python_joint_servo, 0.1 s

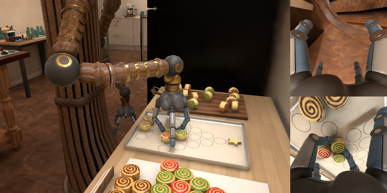R joints 88 55 -116 121 47 -89 32, 461 -347 909, 0 -1 -100, 99 16 0, 47, tips 0 -33 179, 135 0 167, 0 33 179, -134 0 166. L joints -32 -43 5 84 6 -41 86, 65 298 524, -1 0 -100, -47 -88 0, 195, tips 0 110 179, 110 0 179, 0 -110 179, -110 0 179. Torso joints 522. Base. Camera 540 -1284 1442, -19 91 -38, 98 20 0
right.servo_j([1.537, 0.957, -2.027, 2.103, 0.816, -1.554, 0.564])
right.gripper.move(0.047)
right.move_thumb(0.000, -0.033, 0.179)
right.move_index(0.135, 0.000, 0.167)
right.move_middle(0.000, 0.033, 0.179)
right.move_ring(-0.134, 0.000, 0.166)
left.servo_j([-0.562, -0.756, 0.092, 1.462, 0.102, -0.714, 1.502])
left.gripper.move(0.195)
left.move_thumb(0.000, 0.110, 0.179)
left.move_index(0.110, 0.000, 0.179)
left.move_middle(0.000, -0.110, 0.179)
left.move_ring(-0.110, 0.000, 0.179)
torso.move(0.522)
base.move(0.000, 0.000, 0.000)

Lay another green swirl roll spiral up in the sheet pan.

right.servo_j([1.536, 0.958, -2.024, 2.107, 0.819, -1.558, 0.565])
right.gripper.move(0.048)
right.move_thumb(0.000, -0.034, 0.179)
right.move_middle(0.000, 0.035, 0.179)
right.move_ring(-0.134, 0.000, 0.167)
